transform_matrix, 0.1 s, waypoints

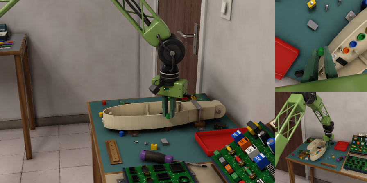R 910 -123 870, 1 0 -100, -79 62 -1, 14. Base. Camera 583 -1249 1414, 18 92 -36, 98 -19 0
matrix: -0.619 -0.785 0.010 0.910 -0.786 0.619 0.000 -0.123 -0.006 -0.007 -1.000 0.870; gripper: 0.014
base: 0.000 0.000 0.000

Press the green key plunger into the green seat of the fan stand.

matrix: -0.759 -0.651 0.002 0.878 -0.651 0.759 0.001 -0.093 -0.002 -0.001 -1.000 0.883; gripper: 0.000
